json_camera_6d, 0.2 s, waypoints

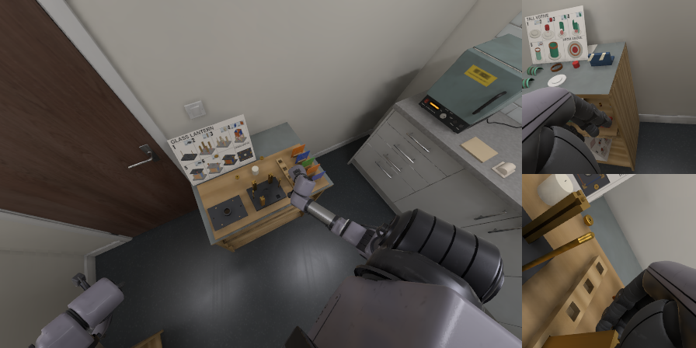R 197 23 946, 38 26 89, -44 -79 42, 18, tips 15 28 125, 22 61 126, 5 60 126, -11 40 66, -27 38 59. L -479 403 537, -25 23 94, 53 -78 33, 96, tips 15 12 123, 26 -105 124, 5 -106 125, -16 -106 122, -40 -102 103. Base. Camera 1822, 0 -47 -88
{"right": {"position": [0.197, 0.023, 0.946], "rotation": [-0.815, 0.550, 0.185, -0.441, -0.794, 0.419], "gripper": 0.018, "thumb": [0.015, 0.028, 0.125], "index": [0.022, 0.061, 0.126], "middle": [0.005, 0.060, 0.126], "ring": [-0.011, 0.040, 0.066], "little": [-0.027, 0.038, 0.059]}, "left": {"position": [-0.479, 0.403, 0.537], "rotation": [-0.809, -0.583, -0.070, 0.532, -0.778, 0.335], "gripper": 0.096, "thumb": [0.015, 0.012, 0.123], "index": [0.026, -0.105, 0.124], "middle": [0.005, -0.106, 0.125], "ring": [-0.016, -0.106, 0.122], "little": [-0.040, -0.102, 0.103]}, "base": [0.000, 0.000, 0.000]}

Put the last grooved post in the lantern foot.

{"right": {"position": [0.197, 0.024, 0.946], "rotation": [-0.814, 0.550, 0.185, -0.441, -0.794, 0.420], "gripper": 0.002, "thumb": [0.015, 0.033, 0.124], "index": [0.021, 0.056, 0.125], "middle": [0.005, 0.058, 0.125], "ring": [-0.011, 0.040, 0.065], "little": [-0.027, 0.038, 0.059]}, "left": {"position": [-0.479, 0.403, 0.537], "rotation": [-0.809, -0.583, -0.070, 0.532, -0.778, 0.335], "gripper": 0.096, "thumb": [0.015, 0.012, 0.123], "index": [0.026, -0.105, 0.124], "middle": [0.005, -0.106, 0.125], "ring": [-0.016, -0.106, 0.122], "little": [-0.040, -0.102, 0.103]}, "base": [0.000, 0.000, 0.000]}
